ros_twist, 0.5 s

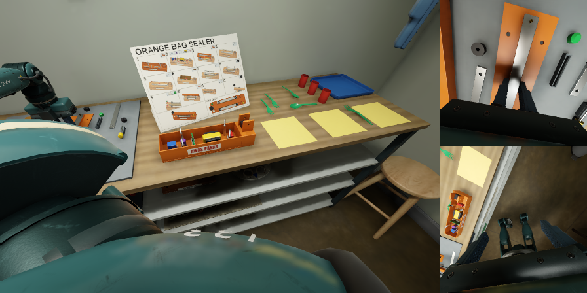R 412 -65 384, 0 0 -100, 0 -100 0, 110. L 172 773 28, 0 -1 -100, 76 -65 0, 22. Base. Head 34 46. Camera 96 46 434, 57 39 -72, 57 -82 0

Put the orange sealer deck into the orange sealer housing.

right_twist: {linear: {x: 0.000, y: 0.000, z: 0.000}, angular: {x: 0.00, y: 0.00, z: 0.00}}
right_gripper: {position: 0.110}
left_twist: {linear: {x: 0.028, y: -0.118, z: 0.148}, angular: {x: 0.00, y: 0.00, z: -0.43}}
left_gripper: {position: 0.000}
cmd_vel: {linear: {x: 0.000, y: 0.000}, angular: {z: 0.000}}
head: {pan: 0.00, tilt: 0.00}
